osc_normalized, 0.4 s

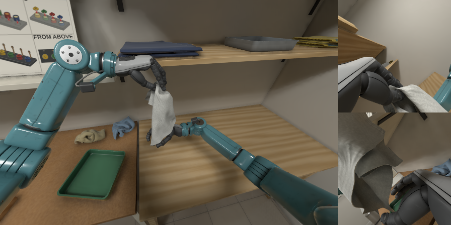R 455 -17 245, -62 78 -9, 78 62 -1, 43, tips 15 18 124, 21 76 125, 4 76 125. L 475 -62 477, 0 -62 -79, 0 79 -62, 0, tips 15 -37 125, 22 -50 126, 5 -50 126. Base. Head -12 38. Camera 146 -18 633, 77 -16 -62, -21 -98 0

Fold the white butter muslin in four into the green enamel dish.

[-0.017, 0.014, 0.003, 0.000, 0.000, 0.000, 0.20, -0.001, 0.027, 0.000, 0.000, -0.026, 0.000, 0.000, -0.023, 0.000, 0.000, 0.000, 0.000, 0.000, 0.000, 0.000, 1.00, 0.000, 0.000, 0.000, 0.000, 0.000, 0.000, 0.000, 0.000, 0.000, 0.000, 0.000, 0.000, 0.000, 0.000]
